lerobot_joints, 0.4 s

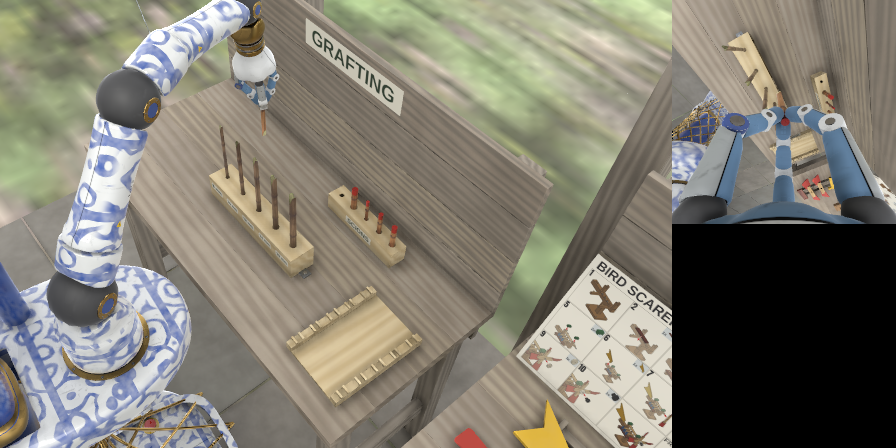R joints -28 32 0 66 -2 74 78, 568 258 1137, 14 3 -99, 64 -77 6, 4, tips 0 -9 146, 9 5 146, -10 5 146. Torso joints 569. Base. Camera 37 -704 2067, 39 49 -78, 82 -58 4
{"j1.pos": -27.8, "j2.pos": 31.9, "j3.pos": 0.0, "j4.pos": 66.3, "j5.pos": -2.0, "j6.pos": 73.8, "j7.pos": 78.1, "grip.pos": 3, "thumb_x.pos": 0.0, "thumb_y.pos": -8.8, "thumb_z.pos": 145.7, "index_x.pos": 8.7, "index_y.pos": 5.4, "index_z.pos": 145.5, "middle_x.pos": -9.5, "middle_y.pos": 4.6, "middle_z.pos": 146.0, "t1.pos": 569.4, "forward.pos": 0.0, "left.pos": 0.0, "turn_left.pos": 0.0}

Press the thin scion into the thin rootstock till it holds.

{"j1.pos": -32.2, "j2.pos": 26.9, "j3.pos": 0.5, "j4.pos": 73.5, "j5.pos": -2.7, "j6.pos": 72.0, "j7.pos": 83.0, "grip.pos": 7, "thumb_x.pos": 0.0, "thumb_y.pos": 8.2, "thumb_z.pos": 135.8, "index_x.pos": -12.5, "index_y.pos": -7.5, "index_z.pos": 130.5, "middle_x.pos": 13.3, "middle_y.pos": -6.7, "middle_z.pos": 130.0, "t1.pos": 569.4, "forward.pos": -0.1, "left.pos": 0.0, "turn_left.pos": 0.0}
